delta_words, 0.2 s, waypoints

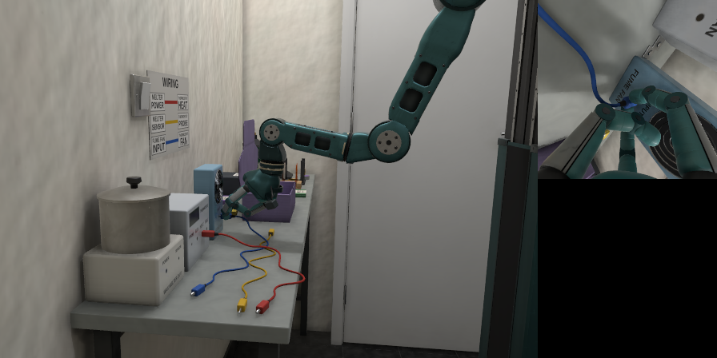R -97 280 1093, -70 71 9, -70 -71 9, 21, tips 0 29 104, 10 6 147, -13 8 149. Base. Camera 1130, 0 17 99, 100 -1 0

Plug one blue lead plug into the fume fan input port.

R left 11 away 2 cw 1 close 14t500500500i487492492m516491490 B501500500
